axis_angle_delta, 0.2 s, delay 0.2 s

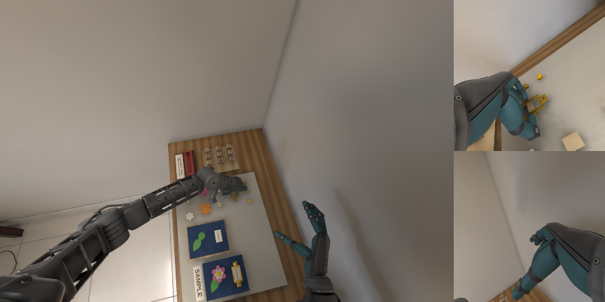R 372 -126 343, 62 68 -38, 77 -44 46, 96, tips 15 -12 123, 21 106 124, 4 106 125, -13 107 122. L 496 74 28, 0 0 -100, -49 87 0, 23, tips 17 -20 107, 17 -73 108, 6 -43 74, -10 -40 66. Base. Camera 223 21 900, 48 15 -87, 31 -95 0

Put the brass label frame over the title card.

right position: 0.0 0.0 0.0
left position: 0.0 0.0 -0.1; gripper: 1.8; thumb: 0.0 -0.2 0.0; index: 0.0 0.4 -0.1; middle: 0.0 0.0 -0.1; ring: 0.0 0.0 -0.1
base: 0.0 0.0 0.0
